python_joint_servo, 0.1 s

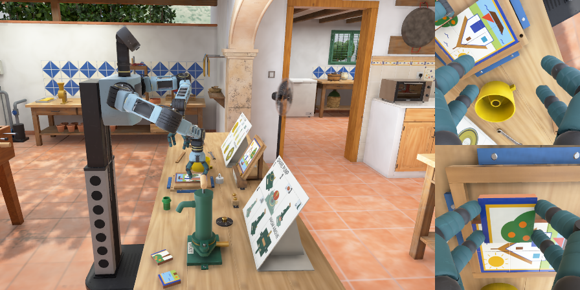R joints 74 35 -107 99 -109 68 70, 420 -120 67, -1 -1 -100, -100 0 1, 52, tips 19 -34 131, 19 35 131, -19 35 131, -19 -34 131. L joints 96 16 -108 116 -91 73 -111, 323 -2 197, -2 1 -100, -87 49 2, 66, tips 19 41 131, 19 -41 131, -19 -41 131, -19 41 131. Torso joints 802. Base. Camera 408 -1709 706, 7 96 -29, 100 -7 1
right.servo_j([1.285, 0.606, -1.861, 1.728, -1.896, 1.181, 1.220])
right.gripper.move(0.052)
right.move_thumb(0.019, -0.034, 0.131)
right.move_index(0.019, 0.035, 0.131)
right.move_middle(-0.019, 0.035, 0.131)
right.move_ring(-0.019, -0.034, 0.131)
left.servo_j([1.671, 0.283, -1.882, 2.019, -1.591, 1.283, -1.935])
left.gripper.move(0.066)
left.move_thumb(0.019, 0.041, 0.131)
left.move_index(0.019, -0.041, 0.131)
left.move_middle(-0.019, -0.041, 0.131)
left.move_ring(-0.019, 0.041, 0.131)
torso.move(0.802)
base.move(0.000, 0.000, 0.000)

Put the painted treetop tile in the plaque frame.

right.servo_j([1.283, 0.589, -1.900, 1.702, -1.898, 1.132, 1.217])
right.gripper.move(0.037)
right.move_thumb(0.019, -0.023, 0.129)
right.move_index(0.019, 0.017, 0.128)
right.move_middle(-0.019, 0.017, 0.128)
right.move_ring(-0.019, -0.018, 0.128)
left.servo_j([1.707, 0.320, -1.861, 2.069, -1.574, 1.305, -2.318])
left.move_thumb(0.019, 0.042, 0.131)
left.move_ring(-0.019, 0.042, 0.131)
torso.move(0.797)
